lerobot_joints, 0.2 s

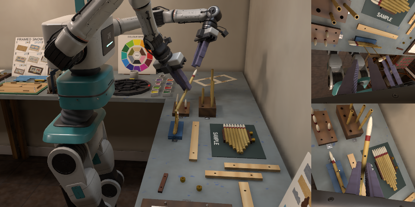R joints 136 0 -132 118 -108 32 67, 454 46 206, 50 28 -82, 79 -52 31, 11. L joints 98 40 -94 63 -49 100 -129, 498 200 268, -33 -49 -81, 47 -83 32, 24. Torso joints 394. Base. Camera 447 -1201 628, -9 92 -37, 100 9 -3
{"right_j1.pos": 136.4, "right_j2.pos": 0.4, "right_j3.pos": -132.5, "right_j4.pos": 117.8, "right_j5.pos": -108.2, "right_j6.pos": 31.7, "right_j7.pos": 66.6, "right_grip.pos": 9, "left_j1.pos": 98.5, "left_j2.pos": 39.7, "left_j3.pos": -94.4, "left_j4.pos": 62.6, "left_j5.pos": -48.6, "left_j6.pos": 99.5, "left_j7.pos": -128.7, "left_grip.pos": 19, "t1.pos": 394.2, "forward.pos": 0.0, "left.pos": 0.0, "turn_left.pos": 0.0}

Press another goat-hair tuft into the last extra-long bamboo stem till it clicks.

{"right_j1.pos": 133.7, "right_j2.pos": 2.3, "right_j3.pos": -130.1, "right_j4.pos": 112.1, "right_j5.pos": -84.0, "right_j6.pos": 33.6, "right_j7.pos": 34.4, "right_grip.pos": 0, "left_j1.pos": 99.0, "left_j2.pos": 45.9, "left_j3.pos": -96.6, "left_j4.pos": 73.8, "left_j5.pos": -56.0, "left_j6.pos": 96.0, "left_j7.pos": -132.7, "left_grip.pos": 19, "t1.pos": 393.4, "forward.pos": 0.1, "left.pos": 0.0, "turn_left.pos": 0.0}
